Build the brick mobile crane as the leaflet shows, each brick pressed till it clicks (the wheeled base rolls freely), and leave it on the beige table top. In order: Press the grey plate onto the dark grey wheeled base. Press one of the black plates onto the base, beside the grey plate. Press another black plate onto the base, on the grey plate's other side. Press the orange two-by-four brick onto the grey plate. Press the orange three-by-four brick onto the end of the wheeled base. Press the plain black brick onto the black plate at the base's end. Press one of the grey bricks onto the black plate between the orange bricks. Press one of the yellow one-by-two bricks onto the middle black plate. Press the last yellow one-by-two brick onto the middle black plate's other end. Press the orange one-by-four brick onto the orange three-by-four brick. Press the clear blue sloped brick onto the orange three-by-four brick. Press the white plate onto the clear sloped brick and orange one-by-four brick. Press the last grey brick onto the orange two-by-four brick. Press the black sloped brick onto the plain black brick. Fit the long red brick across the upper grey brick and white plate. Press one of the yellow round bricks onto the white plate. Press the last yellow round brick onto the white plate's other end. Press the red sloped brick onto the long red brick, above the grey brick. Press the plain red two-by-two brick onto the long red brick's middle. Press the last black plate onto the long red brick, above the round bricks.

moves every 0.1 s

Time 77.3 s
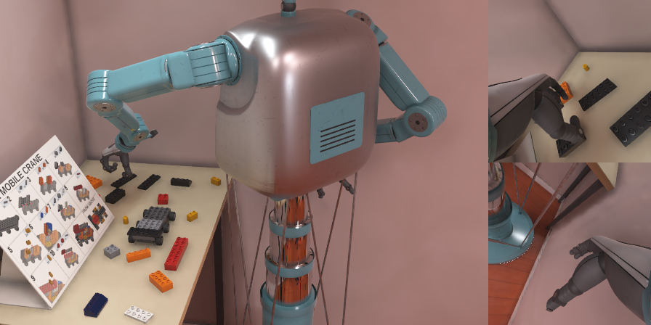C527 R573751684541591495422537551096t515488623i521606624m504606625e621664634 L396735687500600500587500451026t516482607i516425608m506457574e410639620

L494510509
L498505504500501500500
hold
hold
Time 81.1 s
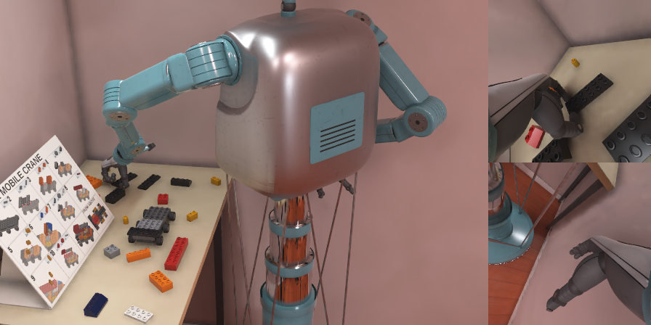C527 R573751684541591495422538551096t515488623i521606624m504606625e621664634 L393748692500600501585500448015t517475607i519434608m506456569e417648627

L502488497m500500497
L507484492
L514482486500492500500m500500497
L520484480501478500500
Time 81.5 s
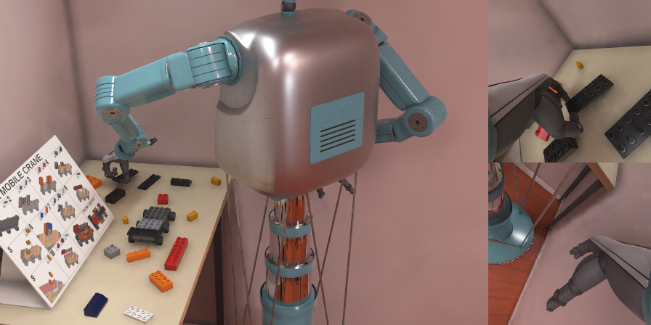C527 R573751684541591495422538551096t515488623i521606624m504606625e621664634 L396742689500600501587501451015t517475607i518434608m506456566e413644623

L528486472501467499500
L536485464500461499500m500499498
L541483459500460500500
L542482457500460500500
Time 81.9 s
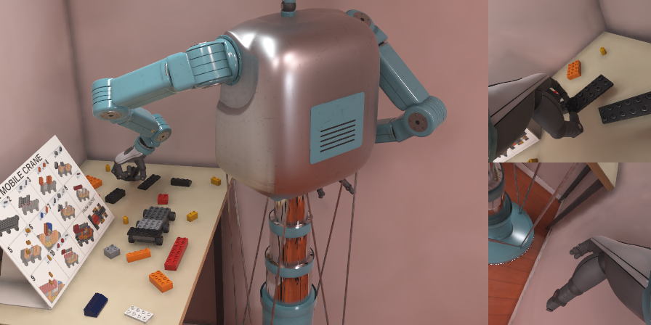C527 R573751684541591495422538551096t515488623i521606624m504606625e621664634 L408736679500600503600500493016t518475607i518434608m506456564e412645620

L542483457500460500500
L540484458500459499500e505510499
L538488456500460499500e503503503
L533493452500461500500e499496503
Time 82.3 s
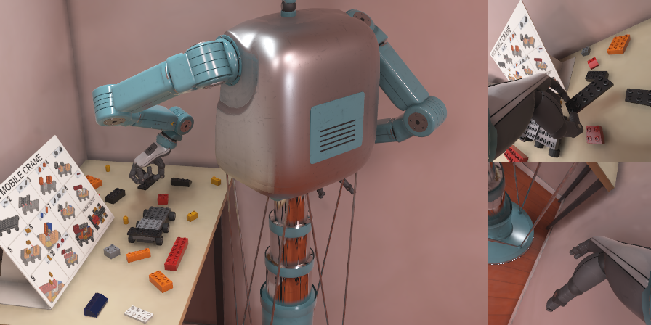C527 R573751684541591495422538551096t515488623i521606624m504606625e621664634 L427728660499600504584499554016t518475607i518434608m506455563e414648619

L528499448499461501500e498500494
L523504444499459501500e497508479
L519507446499460500500
L515508454499462500500
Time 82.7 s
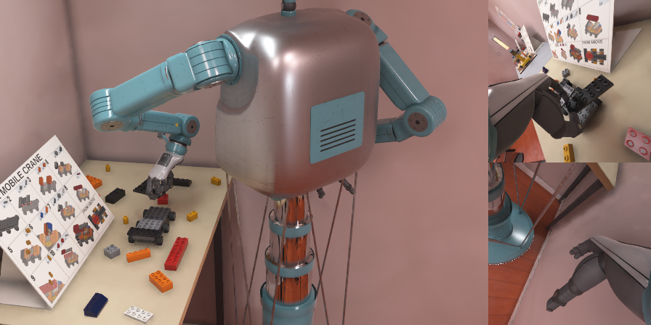C527 R573751684541591495422537551096t515488623i521606624m504606625e621664634 L437728641495600503549499587016t518475607i518434608m506455563e413650612

L512510466500471500500
L508514476500485500500
L505513485
L503507493
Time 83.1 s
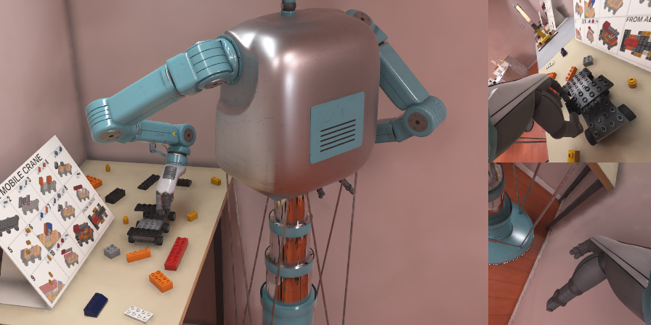C527 R573751684541591495422537551096t515488623i521606624m504606625e621664634 L442734627495600502517499598016t518475607i518434608m506455563e413653604

hold
hold
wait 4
L500504500501501501500
L501507500502502502500
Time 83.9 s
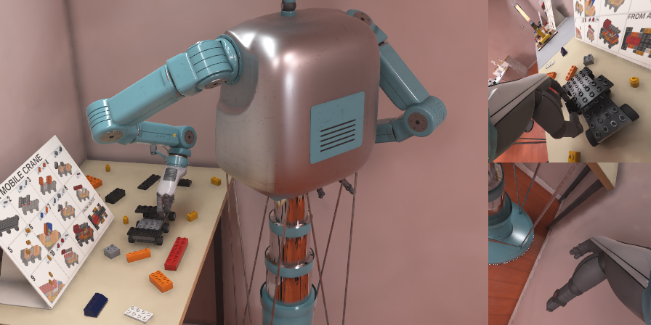C527 R573751684541591495422538551096t515488623i521606624m504606625e621664634 L442734627494600502518499598016t518475607i518434608m506455563e413653604

L502509499502502503500
L502508499502502503500
L501508499
L500507500t500486493
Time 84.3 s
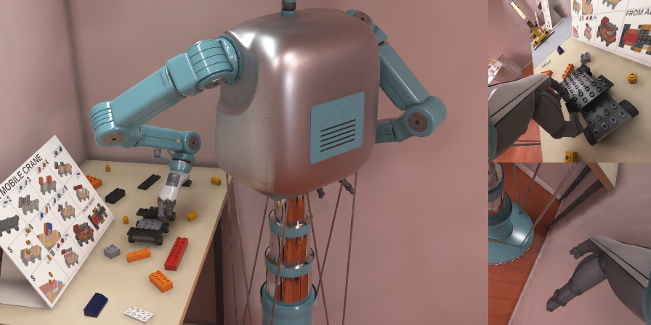C527 R573751684541591495422537551096t515488623i521606624m504606625e621664634 L443738627491599505521497598016t518475607i518434608m506455563e414655605

L499505500
L500503499
hold
L500501499
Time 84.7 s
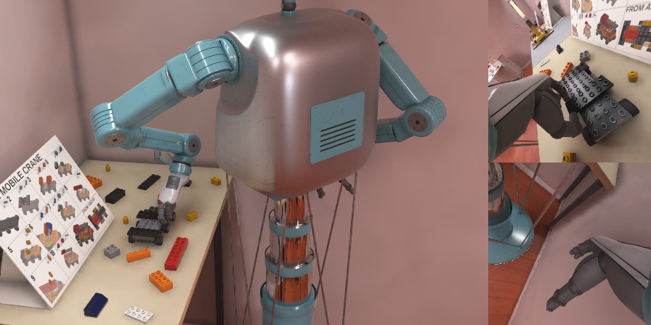C527 R573751684541591495422537551096t515488623i521606624m504606625e621664634 L443740627491599505521497598016t517475607i518433608m506455563e415656605

hold
L500501500
hold
hold
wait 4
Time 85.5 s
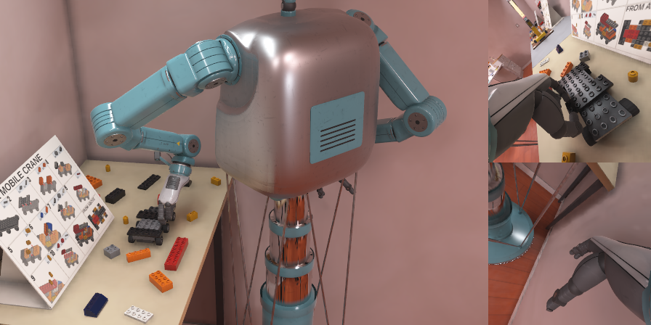C527 R573751684541591495422537551096t515488623i521606624m504606625e621664634 L443740627491599505521497598016t517475607i518433608m506455563e415656605

hold
Lt500493497i501508497
Lt500501500i500501500
Li500499500
Lt500502500i500498500
